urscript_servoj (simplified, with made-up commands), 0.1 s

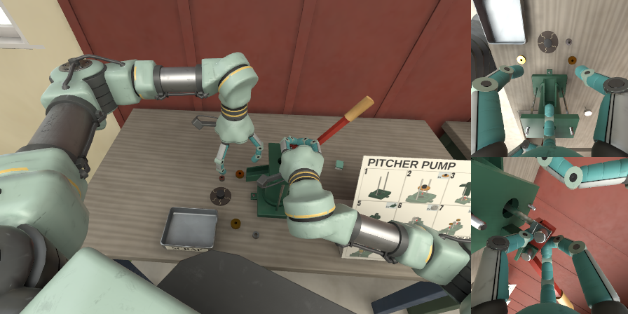R joints 59 13 -85 121 21 -106 110, 538 82 267, 92 32 -25, 24 7 97, 13, tips 0 -33 148, 3 -2 143, -6 -2 142. L joints 84 45 -86 108 -131 111 79, 479 225 199, 0 0 -100, 61 79 0, 92, tips 0 54 146, 47 -27 146, -46 -27 146. Torso joints 460. Base. Head 26 48. Camera 101 37 674, 60 29 -75, 44 -90 0
right: servoj([1.0246, 0.2197, -1.4810, 2.1041, 0.3616, -1.8565, 1.9203])
right: rq_move(232)
right: set_thumb([0.000, -0.033, 0.148])
right: set_index([0.003, -0.002, 0.143])
right: set_middle([-0.006, -0.002, 0.142])
left: servoj([1.4589, 0.7923, -1.4977, 1.8887, -2.2816, 1.9349, 1.3762])
left: rq_move(90)
left: set_thumb([0.000, 0.054, 0.146])
left: set_index([0.047, -0.027, 0.146])
left: set_middle([-0.046, -0.027, 0.146])
set_torso([0.460])
set_base([0.000, 0.000, 0.0000])
set_head([0.4535, 0.8371])

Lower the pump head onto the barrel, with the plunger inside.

right: servoj([1.0139, 0.2239, -1.4993, 2.0927, 0.3273, -1.8375, 1.9265])
right: rq_move(228)
right: set_thumb([0.000, -0.013, 0.140])
right: set_index([-0.014, -0.009, 0.130])
right: set_middle([0.010, -0.008, 0.130])
left: servoj([1.4599, 0.7934, -1.4972, 1.8925, -2.2817, 1.9360, 1.3781])
left: set_middle([-0.047, -0.027, 0.146])
set_base([0.000, 0.000, -0.0001])
